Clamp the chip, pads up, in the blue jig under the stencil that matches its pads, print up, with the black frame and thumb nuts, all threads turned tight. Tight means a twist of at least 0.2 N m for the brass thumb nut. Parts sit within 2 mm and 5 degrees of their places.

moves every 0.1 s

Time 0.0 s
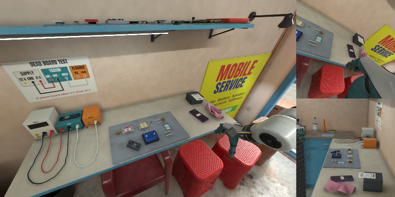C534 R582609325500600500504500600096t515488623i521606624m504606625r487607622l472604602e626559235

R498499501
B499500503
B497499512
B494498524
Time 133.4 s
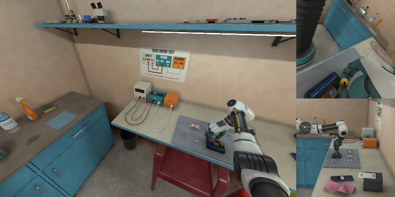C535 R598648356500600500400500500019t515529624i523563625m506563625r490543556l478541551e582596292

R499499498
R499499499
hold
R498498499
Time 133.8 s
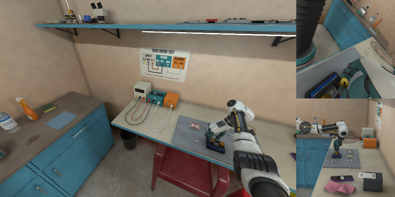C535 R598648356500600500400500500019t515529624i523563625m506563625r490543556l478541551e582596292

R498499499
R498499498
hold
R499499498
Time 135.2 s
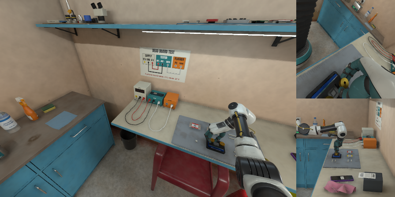C535 R598650356500600500401500514018t515530624i524563625m506564625r490543556l478541551e584601287

R499499498500538500500t502513496i499494498
R499499498500543501500i499493498m500493498
R499500498500546501500
R499500499500550500500t502512497
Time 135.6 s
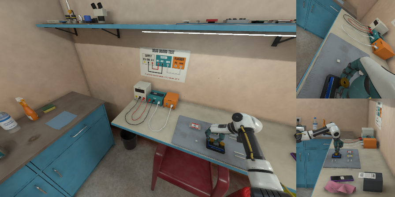C535 R598650356500600499427500568018t515530624i524563625m507564626r490543556l478541551e590613269

R499500499500551500500
R499500499501551500500
R499500499500552499500
R499500499500554499500
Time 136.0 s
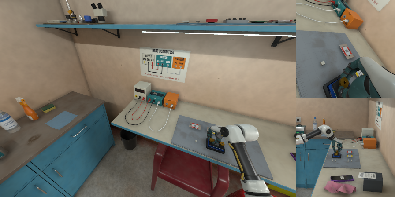C534 R598650357500600500493500600018t516530624i524563625m507564626r490543556l478541551e584623258

R499500499500554499500
R499500499500556499500
R499500499499556499500
R499500499499558500500
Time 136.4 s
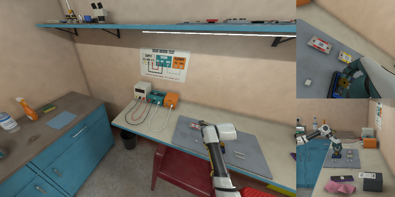C534 R598650357499600500567500574018t516530624i524563625m507563626r490543556l478541551e565629265

R500500499499559499500
R499499499499558499500
R499499499499558499500
R499500499499557499500
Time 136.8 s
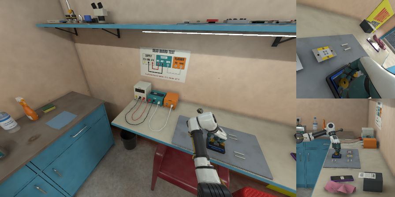C535 R598650357499600501600501498018t516529624i524562625m507563625r490543556l478541551e554622281

R499499498499555499500
R499499498499549500500
R500499498499543500500
R499498498500534500500
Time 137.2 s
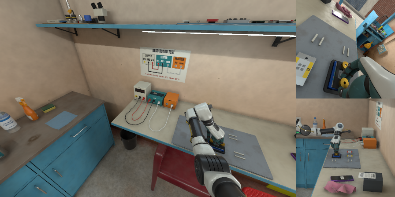C535 R598650356500600500578500437018t516529624i524562625m507563625r490543556l478541551e554604297

R499498498500519500500
R499499498500506500500t501511497i499496499m500495498
Rt501509497i499497499m500496498
Rt501511497i499496499
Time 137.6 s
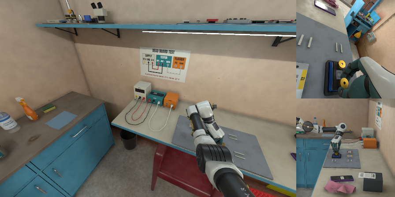C535 R598650356500600500560500420019t515529624i524562625m507563625r490543556l478541551e555598301

R499499498500498500500t501507498i499498499m500497499
R499499499500496500500t500501500i500499500m500499500
R499499499500489500500t500498500i500502500m500502500
R498499499500474500500t500497500i500504500m500504500
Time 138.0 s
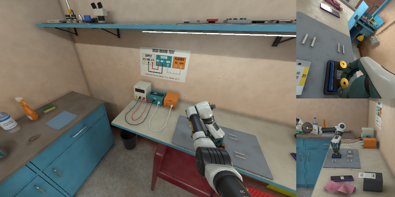C535 R598650356500600500569500428022t516527624i524563625m507564625r490543556l478541551e555601300

R498499499501462500500t500497500
R498498499501454500500
R499498499500449500500t499500500i500501500m500502500r500499501l500499501
R499498499500447499500i500501500r500497503l501498503
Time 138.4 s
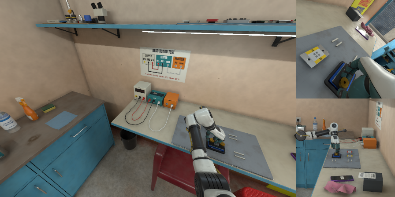C535 R598650356499600500598501480027t515525624i523566625m507567625r490542556l478541551e553618285

R499498499501446499500i500502500r500498506l500498505
R499498499501446500500
R499498498500446500500r500500503
R499498499500445500500r500500502l501500502
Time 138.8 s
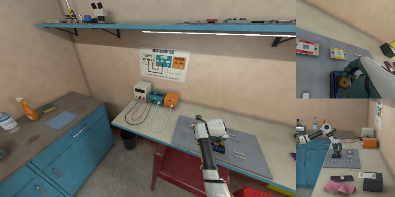C534 R598650356500600499577500564028t515525624i523568625m507568625r490540562l478539556e559628269

R499498499500445500500r500500502
R499498499501446501500r500500502l501500502
R499498499501445501500r500500502l500500502
R499498499500446501500r500500502
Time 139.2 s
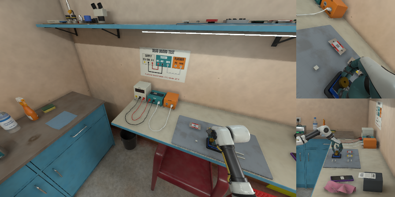C534 R598650356501600500516500599028t515525624i523568625m507568625r490540564l479539558e578627258

R499498499500448501500r500500502
R499498499500449501500l500500501
R500498499500450502500
R500497500500450502500
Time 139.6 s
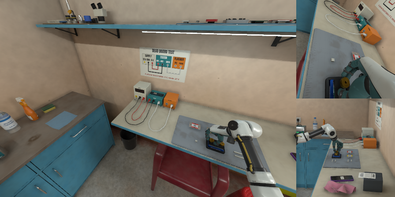C534 R597650356501600500437501578028t515525624i523568625m507568625r490540566l478539560e590617263

R500497500500450501500
R499497500500453501500
R499497499500459501500
R499497499500465500500
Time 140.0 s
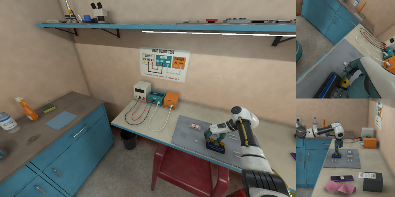C535 R598650356500600500403499524028t515525624i523568625m507568625r490540566l478539560e586606281

R498498499500469499500
R498497498499479500500
hold
R499497498500499499500
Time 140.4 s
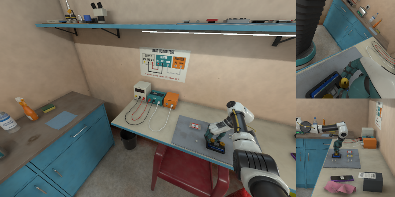C535 R598650356499600499400499500028t515525624i523568625m507568625r490540566l478539560e582595292

hold
hold
Rt500504500i500497500m499495500
hold
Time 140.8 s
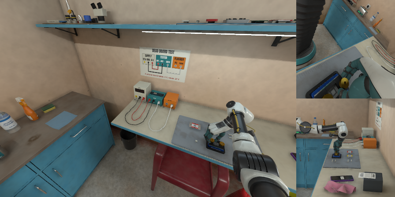C535 R598650356500600500400500500026t515526624i523568625m507567625r490540566l478539560e582596292

R498498499500501500500t500504500i500497500m500495500
R499498499500504500500t500499500i500497500m500499500
R499499498500515500500t500501500i500501501
R499499498500526500500t501505499i500499500m500497499r500500499l500500499
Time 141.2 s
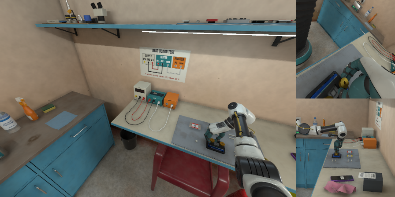C535 R598650356500600500401500515022t515527624i523565626m506565626r490540566l478539560e583599289

R499498498500532500500t501510498i500498499m500495498r500500497l501500497
R499498498500538500500t501511498i500496499m500494498
R499498498501545500500t501511497m499493497r500500497l501501497
R498498498501549500500t502511497i499496499m499492497r500500497l501500497
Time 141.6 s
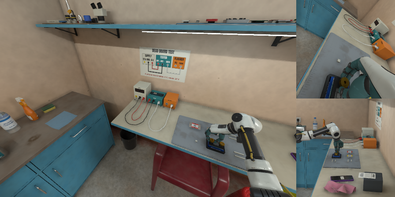C535 R598650356500600500427501568019t514531624i524564625m506564626r490540563l479540556e589612271

R498498499500550500500t503511497r500500497l500500498
R498498500500550500500t503512496i499494498m500490496r500500497l500500498
R498498500501551500500r500500497l500500498
R498498500501553499500m500491497l500501498
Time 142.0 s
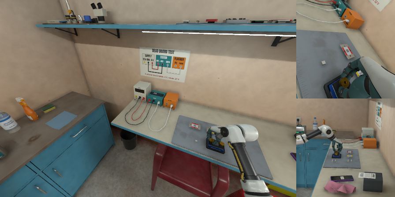C534 R597650356499600499492500600018t515530624i524564625m506564625r491540559l479540553e586622258

R499498500500554499500
R499498499500554499500t502513497r499501498l500501498
R499497500500555499500
R499498500500556499500
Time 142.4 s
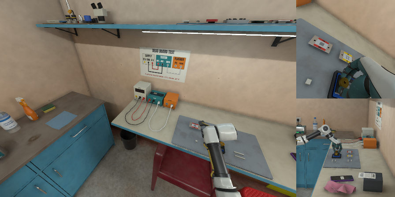C534 R598650356499600500559501581018t515530624i524564625m506563625r490541557l479541551e567629263

R499498500499555499500r500502499l500501499
R499497499499555499500
R500498499499556499500
R500498500499555499500t501513496i499495499r500501500
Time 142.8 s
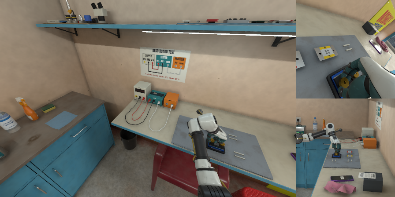C535 R598650356499600501600501503018t515530624i524563625m506563625r490542556l478542551e554624277

R499497499499555499500i499496499m500493497
R499497499499553499500t501514496i499496499
R500497499499548499500m500492497
R500497499500543500500
